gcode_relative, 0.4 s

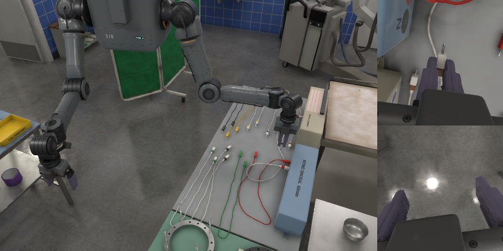R 585 -148 101, 0 0 -100, 0 -100 0, 94. L 178 709 66, 14 -2 -99, -16 -99 0, 11. Base. Camera 1196 503 996, -75 -17 -65, -19 98 -3

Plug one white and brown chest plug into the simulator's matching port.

T2 G91 G1 X46.4 Y-12.1 Z6.4 A0.0 B0.1 C15.8 S0.3
